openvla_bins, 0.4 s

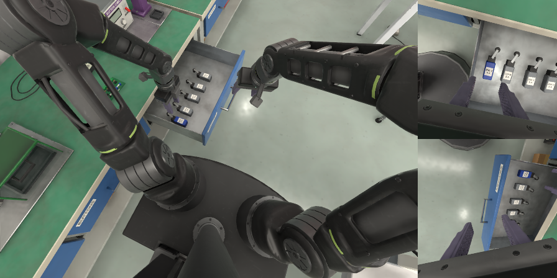R 124 -168 671, -13 3 99, -99 -8 -13, 59. L -155 -147 828, 0 35 94, 40 -86 32, 48. Camera 1525, 0 -36 -93

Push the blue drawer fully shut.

132 124 177 168 107 97 3 88 154 81 128 128 128 112
